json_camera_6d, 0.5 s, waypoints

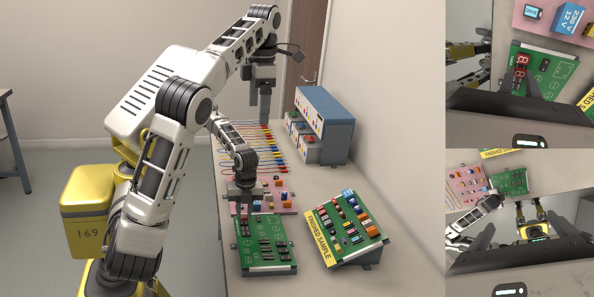R 86 -94 876, -1 89 46, 12 46 -88, 110. L 70 220 1193, -1 89 46, 100 -3 7, 24. Base. Camera 793, 1 -89 -46
{"right": {"position": [0.086, -0.094, 0.876], "rotation": [0.993, -0.048, 0.112, 0.122, 0.456, -0.882], "gripper": 0.110}, "left": {"position": [0.070, 0.220, 1.193], "rotation": [-0.072, -0.458, 0.886, 0.997, -0.026, 0.068], "gripper": 0.024}, "base": [0.000, 0.000, 0.000]}

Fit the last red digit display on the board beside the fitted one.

{"right": {"position": [0.086, -0.094, 0.876], "rotation": [0.993, -0.048, 0.112, 0.122, 0.456, -0.882], "gripper": 0.110}, "left": {"position": [0.071, 0.226, 1.197], "rotation": [-0.073, -0.456, 0.887, 0.997, -0.026, 0.069], "gripper": 0.000}, "base": [0.000, 0.000, 0.000]}
